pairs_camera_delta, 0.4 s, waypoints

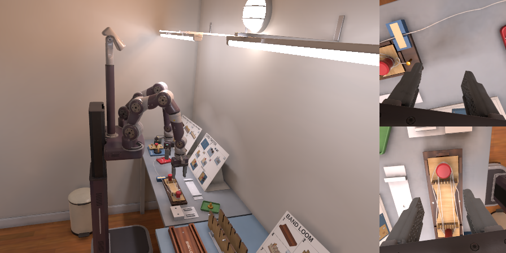R -66 303 1635, -6 94 33, -92 7 -39, 60. L -161 215 1943, -7 94 33, 13 -32 94, 60. Base. Camera 992, 7 -94 -32

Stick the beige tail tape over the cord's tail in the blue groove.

done
